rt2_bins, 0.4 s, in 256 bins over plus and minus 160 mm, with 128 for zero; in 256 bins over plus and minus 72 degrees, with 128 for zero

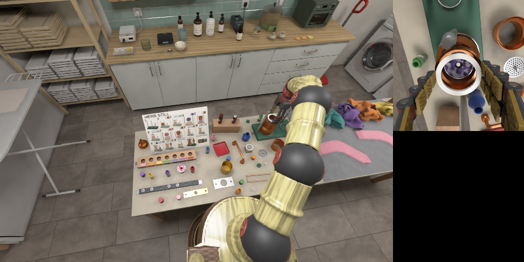R 714 -362 998, -1 1 -100, -100 -2 1, 70. Base. Camera 52 183 1895, 53 -2 -85, -3 -100 0

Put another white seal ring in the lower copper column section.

0 128 127 125 128 128 128 141 128 128 128
